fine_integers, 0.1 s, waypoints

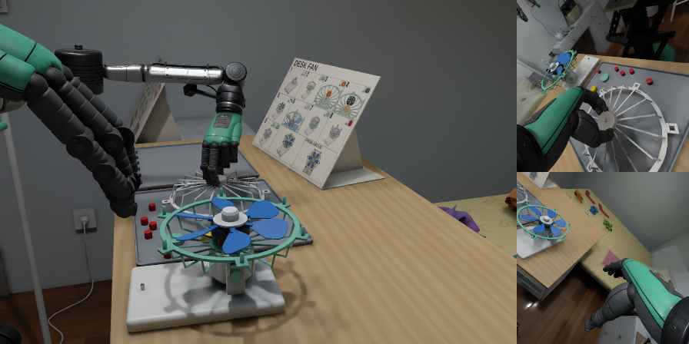R 420 -239 322, 0 0 -100, 91 42 0, 96, tips 15 -12 123, 21 106 124, 4 106 125, -13 107 122, -28 104 102. L 464 462 77, -1 1 -100, 22 98 0, 34, tips 15 -20 124, 23 -69 125, 6 -70 125, -10 -41 58, -22 -41 52. Base. Camera 574 -510 442, -2 94 -34, 100 2 -1
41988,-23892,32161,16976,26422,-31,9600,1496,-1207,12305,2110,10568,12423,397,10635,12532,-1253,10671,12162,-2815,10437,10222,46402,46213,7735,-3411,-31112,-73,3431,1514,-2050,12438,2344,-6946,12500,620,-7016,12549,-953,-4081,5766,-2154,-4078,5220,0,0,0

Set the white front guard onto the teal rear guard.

42038,-23930,32133,17081,26411,62,9600,1492,-1200,12307,2112,10562,12425,393,10631,12533,-1256,10666,12164,-2816,10434,10224,46419,45214,15735,-3482,-31185,14,2028,1614,-3150,12238,2366,-6677,12480,657,-6436,12344,-960,-4093,5756,-2134,-4102,5144,-12,-51,0
